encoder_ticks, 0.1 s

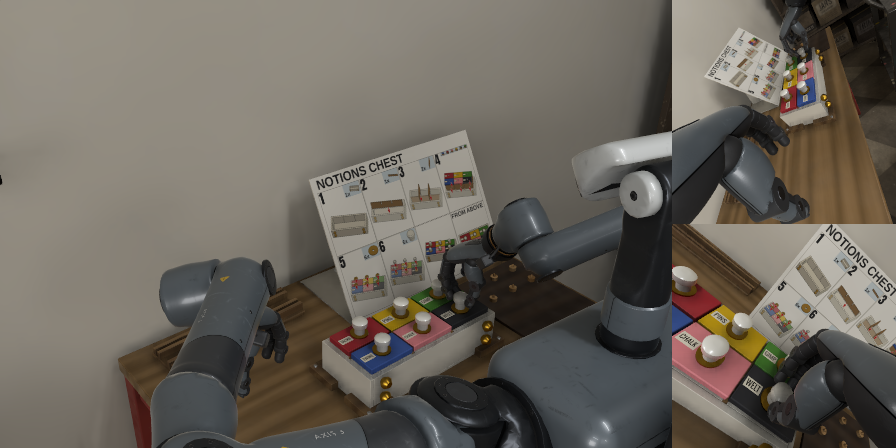R joints 80 91 -94 139 46 -53 78, 511 -191 119, 0 0 -100, 99 11 0, 21, tips 16 28 124, 25 65 124, 6 66 125, -14 43 57. L joints 90 116 -83 136 125 -50 -28, 438 260 209, 1 0 -100, -52 85 0, 66, tips 17 -6 124, 27 -88 125, 6 -88 125, -13 -40 67. Torso joints 590. Base. Camera -333 623 936, 73 -47 -50, -54 -84 0
2963,3085,974,3631,2573,1446,2934,21,16,28,124,25,65,124,6,66,125,-14,43,57,3072,3370,1108,3596,3473,1474,1730,66,17,-6,124,27,-88,125,6,-88,125,-13,-40,67,590,0,0,2048

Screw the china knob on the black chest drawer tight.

2960,2992,1001,3626,2565,1207,3219,6,17,34,122,25,62,123,6,61,123,-13,43,57,3072,3370,1107,3595,3473,1474,1730,66,17,-6,124,28,-88,125,6,-88,125,-13,-40,67,590,0,0,2048
